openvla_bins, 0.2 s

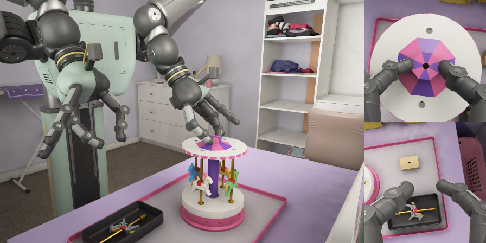R -128 26 459, 48 85 -24, -68 18 -71, 26, tips 0 -23 145, 23 100 131, 0 21 147, -23 99 132. L 70 31 614, 50 86 -11, -57 24 -78, 26, tips 0 23 144, 23 -89 140, 0 -21 146, -23 -77 145. Camera 373, 0 -97 -23

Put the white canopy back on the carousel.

128 128 128 128 128 128 52 128 128 128 128 128 128 128 128 128 128 128 128 128 130 128 128 128 128 23 128 128 128 128 128 128 128 128 128 128 128 128
